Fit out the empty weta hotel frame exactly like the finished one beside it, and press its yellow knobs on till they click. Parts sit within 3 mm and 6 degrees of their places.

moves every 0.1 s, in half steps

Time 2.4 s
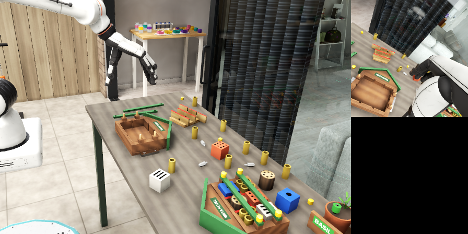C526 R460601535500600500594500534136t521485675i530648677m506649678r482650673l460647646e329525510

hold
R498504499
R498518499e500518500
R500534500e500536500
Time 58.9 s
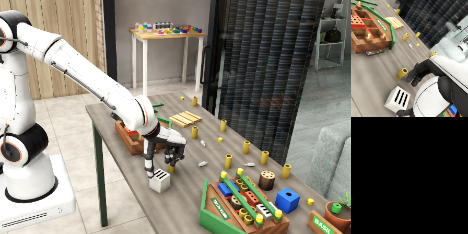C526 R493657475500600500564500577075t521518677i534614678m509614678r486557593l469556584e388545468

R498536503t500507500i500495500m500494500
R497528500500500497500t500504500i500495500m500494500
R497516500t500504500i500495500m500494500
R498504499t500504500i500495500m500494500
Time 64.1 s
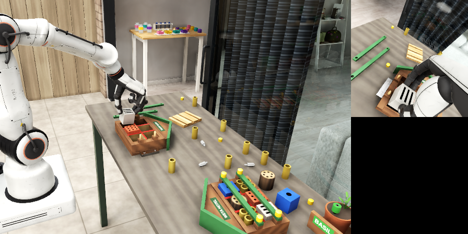C526 R454647567486599504588510547048t522531677i534600678m509599678r486561579l469560572e380545465

R502514494
R501512496500502500500
R502506497
R505502496
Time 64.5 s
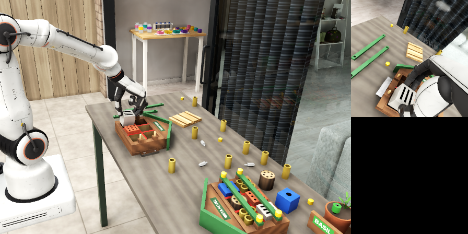C526 R454650567486599505588510546048t522531677i534600678m509599678r486561579l469560572e380545466

R509504494
R508504496
R502506497m499489497
R493510500498500493500
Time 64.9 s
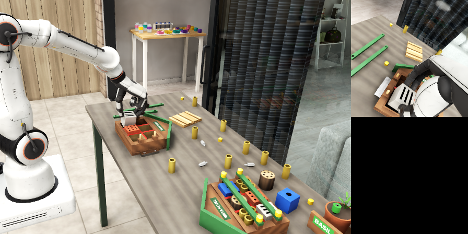C526 R456651566486599505588510546048t522531677i534600678m509599678r486561579l469560572e381545467

R489516502495500486500
R485522504493500482500
R482528504494500481500
R488532503497500488500
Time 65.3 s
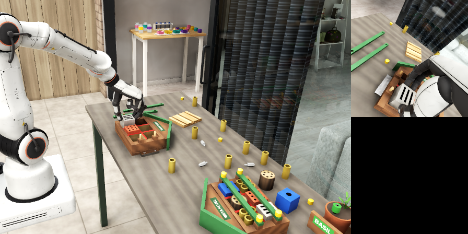C526 R453656567498600500589502546048t522531677i534600678m509599678r486561579l469560572e381545467

R494530501499500494500
R501518498
hold
hold
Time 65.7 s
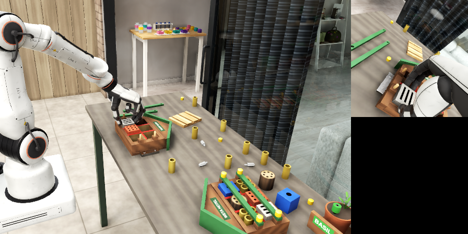C526 R453660567500600500589500546048t522531677i534600678m509599678r486561579l469560572e382545469

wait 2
Rt500511498i499495499m500495498
Rt500499500i500499500m500499500
Ri500501500m500501500
Rt500499500i500502500m500502500
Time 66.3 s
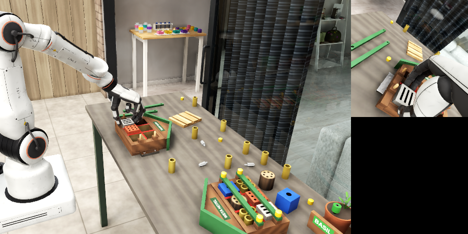C526 R453660567500600500589500546051t521528677i534601678m509601679r486561579l469560572e382545469

Rt500499500i500503500m500503500
Rt500498500i500503500m500503500
Rt500496500i500505500m500506500r500498505l501498504
Rt500498500
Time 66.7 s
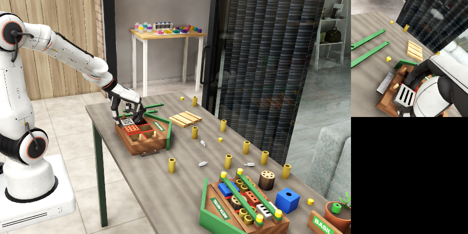C526 R453660567500600500589500546059t521526677i534606678m509606679r486560582l469558574e382545469

R498500499r500497510l501497508
Rl500499505
Rr500500505l500500505
Rr500500503l501500502
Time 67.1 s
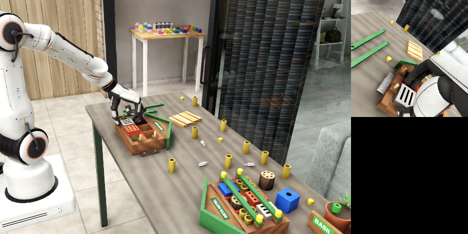C526 R453660567500600500589500546061t521525677i534607678m509608679r486558590l469557581e382545469

Rm500499499r500500503l501500502
Rl501500502
Rr500499502l500500502
R501490498l500499502
R501476498
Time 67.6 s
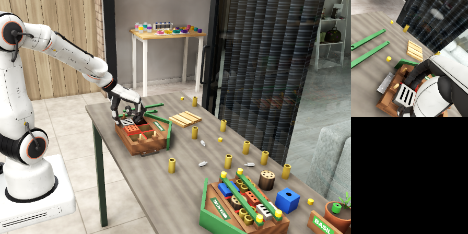C526 R453659567500600500589500545060t521525677i534607678m509607678r486557593l469556584e382545469

R501458498l501499501
R500448497
R500448497
R500460497
